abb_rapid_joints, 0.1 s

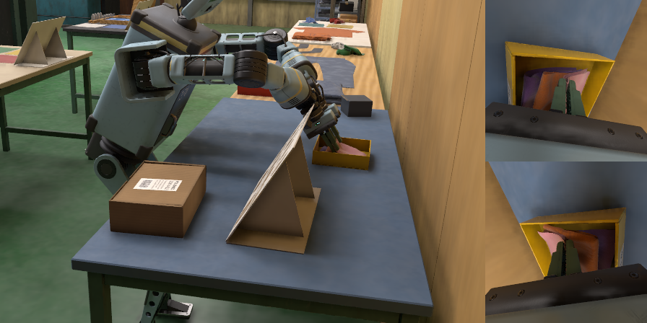R joints 125 14 -119 85 62 -57 -1, 654 -75 54, 59 -3 -81, -81 4 -59, 3. L joints 124 8 -118 78 66 -53 -9, 661 24 52, 57 -4 -82, 82 -4 58, 4. Torso joints 417. Base. Camera 646 -1947 662, -15 93 -34, 98 18 3
T_ROB_R: MoveAbsJ [125.0,14.4,-119.4,84.8,62.2,-56.9,-1.4], vmax, fine, tool0;
T_ROB_R: g_MoveTo 3.4;
T_ROB_L: MoveAbsJ [123.5,8.2,-118.4,77.5,66.2,-53.5,-8.6], vmax, fine, tool0;
T_ROB_L: g_MoveTo 4.0;
Set_torso [417.3];
Set_base [0.0,0.0,0.0];

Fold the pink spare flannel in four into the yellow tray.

T_ROB_R: MoveAbsJ [124.0,14.1,-118.8,83.5,65.4,-57.2,-4.2], vmax, fine, tool0;
T_ROB_R: g_MoveTo 0.0;
T_ROB_L: MoveAbsJ [122.6,8.4,-117.9,77.2,68.5,-53.9,-10.5], vmax, fine, tool0;
T_ROB_L: g_MoveTo 3.7;
